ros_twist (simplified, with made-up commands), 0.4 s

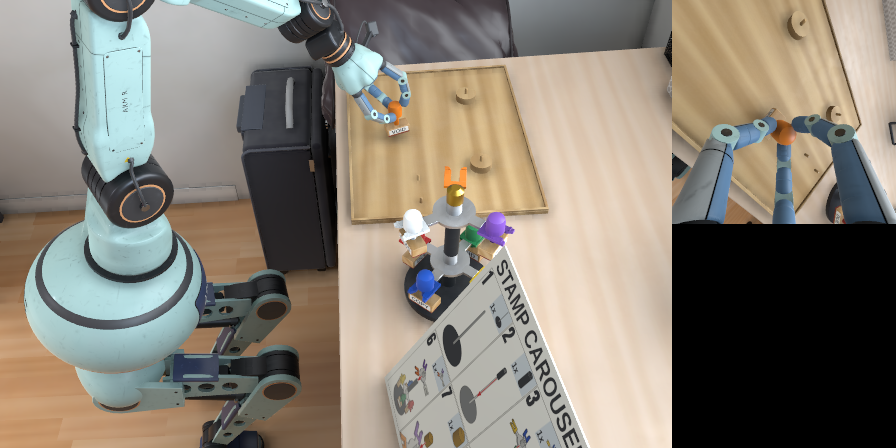R 470 119 823, 58 -8 -81, 29 -91 29, 23, tips 0 -18 147, 17 9 146, -18 10 146. Base. Camera 252 -887 1644, 6 67 -74, 98 -17 -7

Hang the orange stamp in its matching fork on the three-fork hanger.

twist: {linear: {x: 0.032, y: -0.164, z: 0.105}, angular: {x: 0.02, y: 0.01, z: -0.15}}
gripper: {position: 0.008}
thumb: {thumb_x: 0.000, thumb_y: 0.000, thumb_z: 0.000}
index: {index_x: 0.000, index_y: 0.000, index_z: 0.000}
middle: {middle_x: 0.000, middle_y: 0.000, middle_z: 0.000}
cmd_vel: {linear: {x: 0.000, y: 0.000}, angular: {z: 0.000}}
